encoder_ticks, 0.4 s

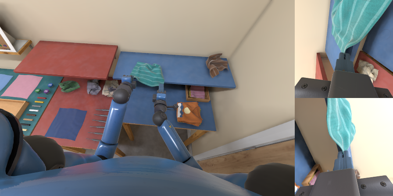R joints -36 -6 106 -67 -39 -24, 561 -28 1136, 99 1 -11, 11 0 99, 2. L joints -10 -3 121 -11 -56 -77, 589 162 1158, 89 0 -46, -46 -4 -89, 2. Torso joints 844. Base. Camera 98 7 1755, 51 6 -86, 11 -99 0
1642,1982,3249,1288,1607,1770,2,1935,2013,3426,1924,1410,1171,2,844,0,0,2048

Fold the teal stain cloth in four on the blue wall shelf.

1648,1980,3369,1532,1478,1524,1,1919,1971,3487,1920,1382,1167,0,844,0,0,2048
